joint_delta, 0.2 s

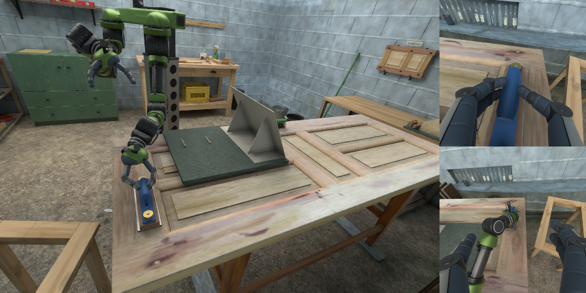R joints -50 64 62 53 -86 68, 499 465 1157, 32 76 -57, 92 -39 0, 124, tips 0 -71 146, 12 70 147, -12 70 146. L joints 45 30 77 29 -49 80, 607 754 885, 34 77 -54, 91 -42 -3, 18, tips 0 15 142, 12 -17 145, -12 -21 146. Torso joints 496. Base. Camera 904 1234 1373, -73 -46 -51, -58 81 10

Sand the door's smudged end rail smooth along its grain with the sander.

R499505489500503496501t500500500i500501500m500500500 L515610294563565420486t500477489i500520492m500524491 B500500500
